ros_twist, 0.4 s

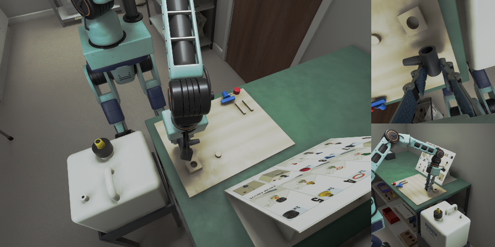R 537 105 76, -31 3 -95, -9 -100 0, 29. Base. Camera 842 5 597, -54 21 -81, 40 92 -3

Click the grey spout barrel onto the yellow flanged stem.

twist: {linear: {x: 0.000, y: 0.000, z: 0.000}, angular: {x: 0.00, y: 0.00, z: 0.00}}
gripper: {position: 0.000}
cmd_vel: {linear: {x: 0.000, y: -0.166}, angular: {z: 0.002}}
